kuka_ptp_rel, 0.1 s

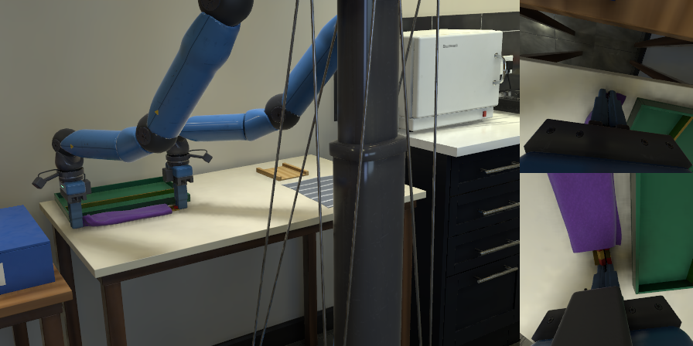R joints -33 30 57 0 -87 -45, 522 73 12, 0 0 -100, 98 -21 0, 4. L joints 17 30 57 0 -87 -119, 587 371 16, 0 0 -100, 98 -20 0, 6. Torso joints 722. Base. Camera -956 1025 568, 73 -63 -26, -66 -75 -4

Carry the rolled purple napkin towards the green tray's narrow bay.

R: PTP_REL {A1 -0.38, A2 0.76, A3 -1.33, A4 0.00, A5 0.57, A6 0.38}
R: GRIP(6.9)
L: GRIP(4.9)
